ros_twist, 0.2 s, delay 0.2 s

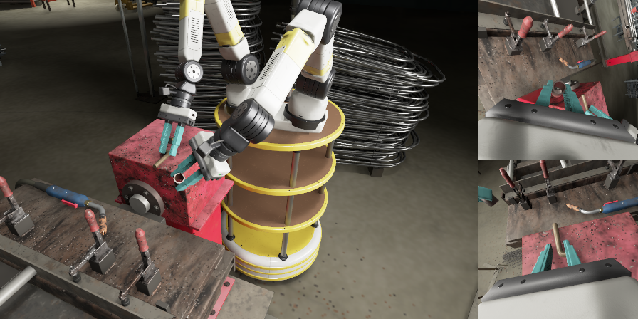R 568 -198 972, 63 0 -77, 0 -100 0, 28. L 728 -46 1018, 17 -68 -71, -51 -68 53, 27. Camera 1239 343 1517, -75 -33 -57, -40 92 0

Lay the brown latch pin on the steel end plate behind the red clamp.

right_twist: {linear: {x: 0.004, y: -0.003, z: 0.001}, angular: {x: 0.00, y: 0.01, z: 0.00}}
right_gripper: {position: 0.000}
left_twist: {linear: {x: -0.002, y: 0.001, z: 0.001}, angular: {x: 0.00, y: 0.00, z: 0.00}}
left_gripper: {position: 0.000}
